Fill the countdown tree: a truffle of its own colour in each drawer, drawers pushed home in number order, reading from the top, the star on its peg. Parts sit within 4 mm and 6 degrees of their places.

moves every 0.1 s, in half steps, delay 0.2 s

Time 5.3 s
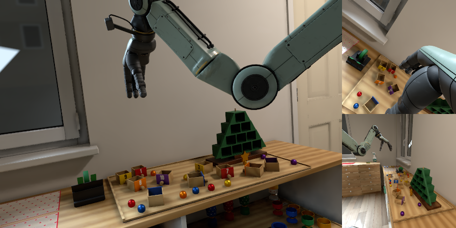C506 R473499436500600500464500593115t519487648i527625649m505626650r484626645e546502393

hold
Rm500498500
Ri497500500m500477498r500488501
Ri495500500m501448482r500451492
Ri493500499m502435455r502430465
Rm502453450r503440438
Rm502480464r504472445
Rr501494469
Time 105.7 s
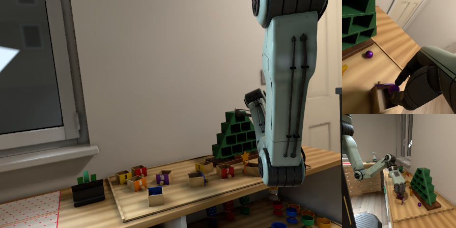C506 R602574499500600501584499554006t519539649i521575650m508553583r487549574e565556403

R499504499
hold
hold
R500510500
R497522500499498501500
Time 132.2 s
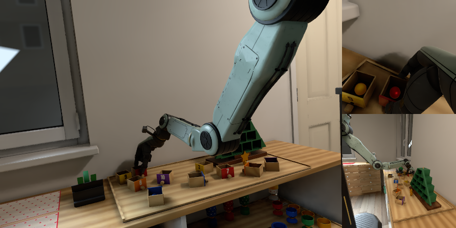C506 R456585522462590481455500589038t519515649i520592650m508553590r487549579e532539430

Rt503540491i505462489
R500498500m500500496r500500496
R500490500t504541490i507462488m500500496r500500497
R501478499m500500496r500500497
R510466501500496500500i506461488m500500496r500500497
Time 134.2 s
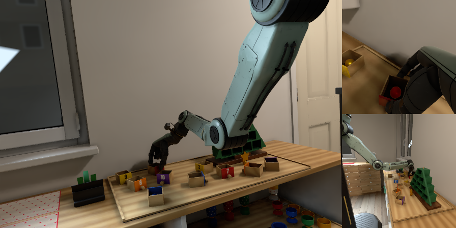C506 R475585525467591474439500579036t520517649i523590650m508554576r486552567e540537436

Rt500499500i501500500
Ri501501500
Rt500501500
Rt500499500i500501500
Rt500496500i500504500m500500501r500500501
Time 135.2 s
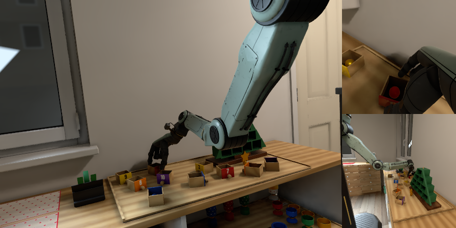C506 R475585525467591474439500579051t519508649i521602650m508552583r486551572e540537436

R501494499m500500503r501498505
R501484499r500499503
R501474499499502501500m500500501
R501466499499504501500
R501470499500514503500
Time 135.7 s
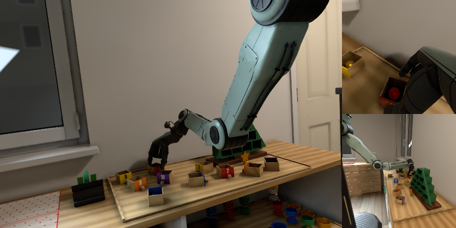C506 R475583525467591474439500579051t519508649i519604650m508552589r487548579e541537436

R503482494499528504500
R504492490499540507500
R504496490498550509500
R504498487496554510500
R504500487499554510500
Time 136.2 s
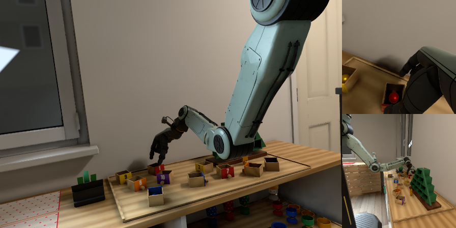C506 R476577524457589483461499592051t519508649i519604650m508552589r487549580e542542428

R504502487500554508500
R504502487500554508500
R504502487500554508500
R504504487500552508500
R504506487500552508500
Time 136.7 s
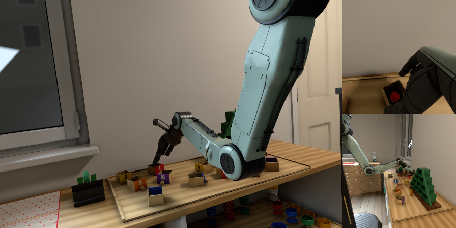C506 R477577521446584508513499599051t519508649i519604650m508552589r487549580e542551411

R504506487502552507500
R504510487502552504500
R504512487500552503500
R504516490500548503500
R503518494501538501500
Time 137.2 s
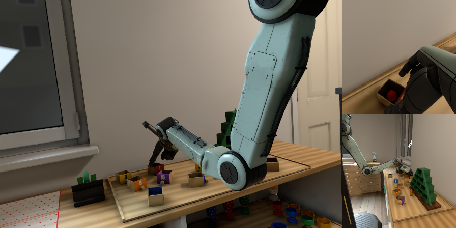C506 R479578519451580535559500581051t519508649i519604650m508552589r487549580e539554403

R501524496501524501500
R500532497500510500500
R499534499
R500526500
R500518500
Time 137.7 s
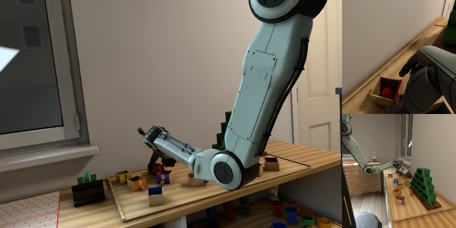C506 R480585518460579547577500564051t519508649i519604650m508552589r487549580e535553403

hold
R500502500
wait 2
Rt500503500i500499500
Rt500505500i500497500
hold
Rt500504500i500497500
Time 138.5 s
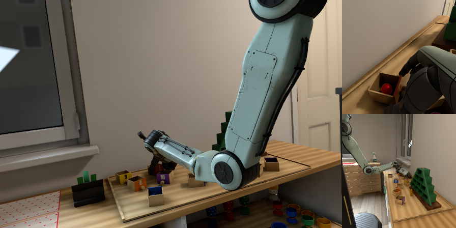C506 R480588518460579547577500564051t519508649i519604650m508552589r487549580e535553402

Rt500504500i500496500
Rt500504500
Rt500504500i500496500
Rt500504500i500496500
Rt500504500i500496500
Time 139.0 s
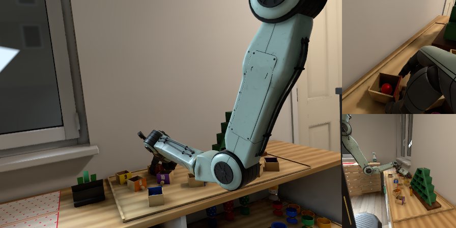C506 R480588518460579547577500564040t519516649i519598650m508552589r487549580e535553402

Rt500504500i500495500
Rt500504500i500495500
Rt500504500i500494500
Rt500499500i500498500
Rt501511498i502487498m500500499r500500499
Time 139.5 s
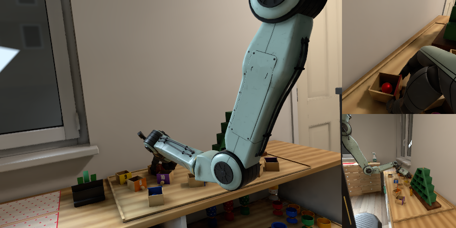C506 R480588518460579547577500564032t519521649i519592650m508552589r487549580e535553402

Rt502526494i504474493m500500496r500500496
Rt504540488i506462487
R500496500i505463488m500500496r500500496
R500486500501500501500t503540488i505462488m500500496r500500497
R504474498m500500496r500500497
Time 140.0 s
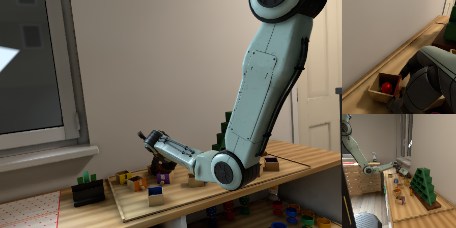C506 R480588518460579547577500564029t520522648i521588650m508553586r487549576e535553402

R514466494501502501500m500500496r500501497
R531462490
R557460485501500501500t504539488m500500496r500501497
R581458476
R595458470500502500500m500500497r500501497
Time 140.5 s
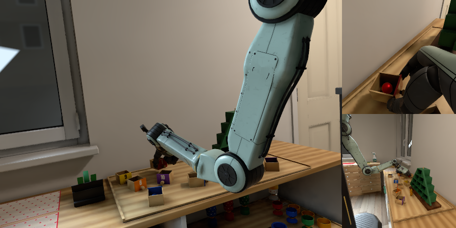C506 R484580517460578548577500564029t519523649i519589650m508553580r487550572e537554401

R602458468500504500500m500501498
R605460468500504500500
R606462467500506500500m500501499r500501499
R607460468500508500500
R608460474501508499500
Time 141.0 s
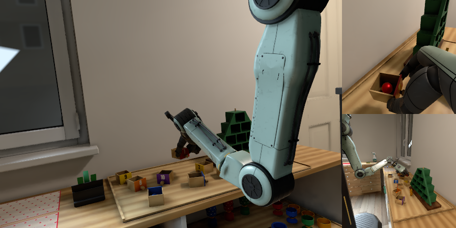C506 R512568508460578549578501562029t519523648i519589650m508554576r487551568e549559390

R608462479501510499500
R608462485500512500500
R609460493499514499500
R611458503499516499500
R611458512500514500500
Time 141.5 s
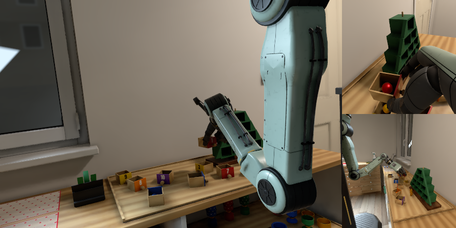C506 R542557502464577553584501555029t519523648i519589650m508554576r487551568e556560381

R610460519501514499500
R607458525500514497500
R603458529499512499500
R595462532500512500500
R581468530501510499500
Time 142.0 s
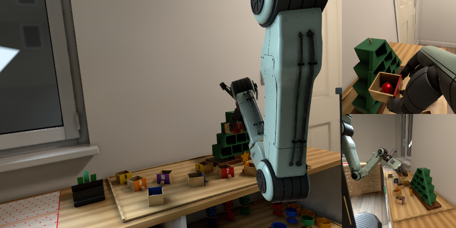C506 R572545506471578556590501544029t519523648i519589650m508554576r487551568e559559390

R558474528500506497500
R534482525500504497500
R508492524500504500500
R497500519
R495500509
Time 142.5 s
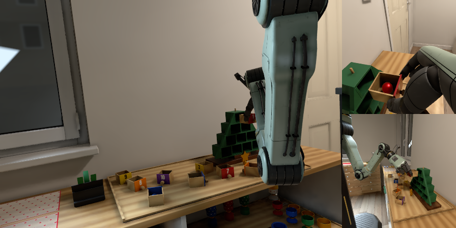C506 R589538515475578558592501539029t519523648i519589650m508554576r487551568e565555404

R499498501501500499500
hold
hold
R493500507501502501500
R488500516
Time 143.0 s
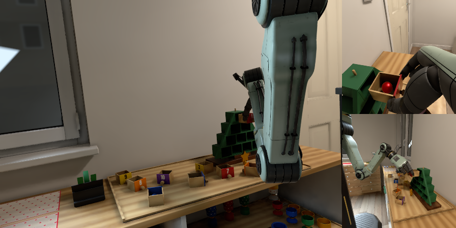C506 R588538516476578558592500538029t519523648i519589650m508554576r487551568e564555406

R488500522
R488500525500502500500
R490500526
R490500526
R488502525
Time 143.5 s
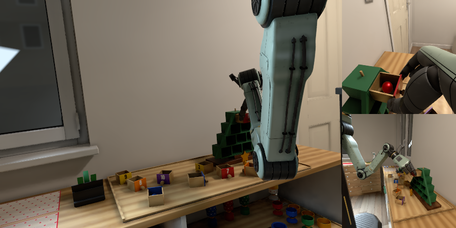C506 R586539522476577559593501537029t519523648i519589650m508554576r487551568e564554409

R488502525
R491500522
R492500517
hold
R499498501
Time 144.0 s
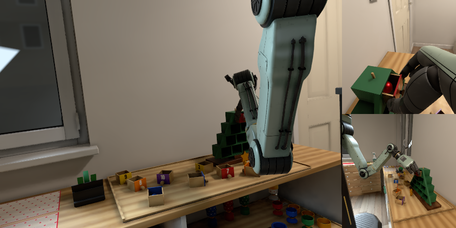C506 R583539528476577559593501537029t519523648i519589650m508554576r487551568e563552414

hold
hold
Rt502530492i504470492
Rt500510499i501490499
Rt500499500i501500500
